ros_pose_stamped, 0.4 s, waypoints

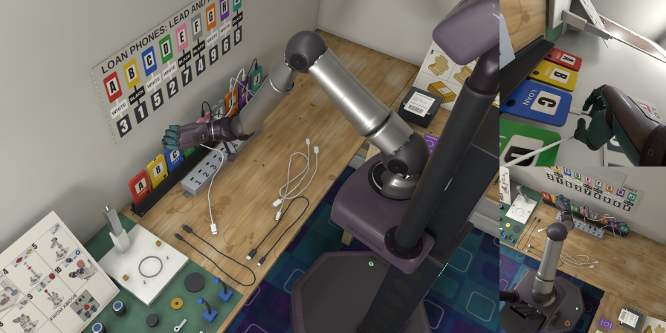R 674 283 177, 95 19 -25, -15 97 17, 7, tips 17 31 107, 18 63 108, 7 44 74, -9 40 65, -21 38 58. Base. Camera -175 811 1168, 45 -47 -76, -72 -69 0
pose: {position: {x: 0.6738, y: 0.2833, z: 0.1773}, orientation: {x: -0.008, y: 0.791, z: 0.113, w: 0.602}}
gripper: {position: 0.0071}
thumb: {thumb_x: 0.0171, thumb_y: 0.0313, thumb_z: 0.1067}
index: {index_x: 0.0177, index_y: 0.0632, index_z: 0.1079}
middle: {middle_x: 0.0066, middle_y: 0.0436, middle_z: 0.0741}
ring: {ring_x: -0.0095, ring_y: 0.0400, ring_z: 0.0655}
little: {little_x: -0.0213, little_y: 0.0381, little_z: 0.0581}
base: {forward: 0.0000, left: 0.0000, turn_left: 0.000}

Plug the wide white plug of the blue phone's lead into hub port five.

pose: {position: {x: 0.6572, y: 0.2812, z: 0.1817}, orientation: {x: -0.003, y: 0.792, z: 0.119, w: 0.599}}
gripper: {position: 0.0137}
thumb: {thumb_x: 0.0171, thumb_y: 0.0262, thumb_z: 0.1068}
index: {index_x: 0.0167, index_y: 0.0675, index_z: 0.1080}
middle: {middle_x: 0.0066, middle_y: 0.0436, middle_z: 0.0743}
ring: {ring_x: -0.0095, ring_y: 0.0403, ring_z: 0.0649}
little: {little_x: -0.0213, little_y: 0.0391, little_z: 0.0591}
